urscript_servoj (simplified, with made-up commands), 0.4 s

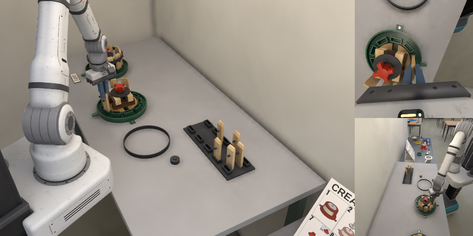R joints -33 32 118 1 30 -51, 445 253 110, -1 0 -100, -99 11 1, 8. Torso joints 548. Base. Camera -313 -759 896, 62 51 -60, 62 -78 -2
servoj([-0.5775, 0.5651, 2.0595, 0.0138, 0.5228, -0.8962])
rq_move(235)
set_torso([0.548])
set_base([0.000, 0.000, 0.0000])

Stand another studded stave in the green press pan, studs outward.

servoj([-0.5763, 0.5899, 2.0537, 0.0198, 0.5131, -0.9026])
rq_move(201)
